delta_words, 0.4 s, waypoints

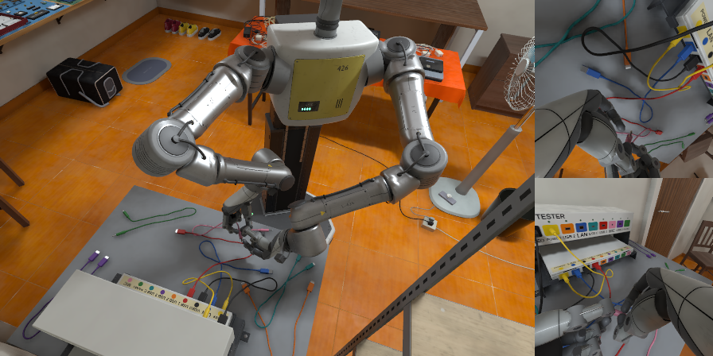R -50 813 473, 13 90 -41, -98 4 -22, 0, tips 18 42 122, 19 61 123, 7 48 68, -11 46 60. L -40 813 456, -87 9 48, -4 -99 11, 11, tips 17 -32 122, 18 -70 123, 7 -47 80, -11 -44 71. Base. Camera 923, 3 76 65, 100 -4 0

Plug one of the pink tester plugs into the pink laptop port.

R right 1 near 1t500506498i501494498m500500500r500499501 L left 4 away 3 tipaway 0 open 1t500500500i500500500m499500500r500500499
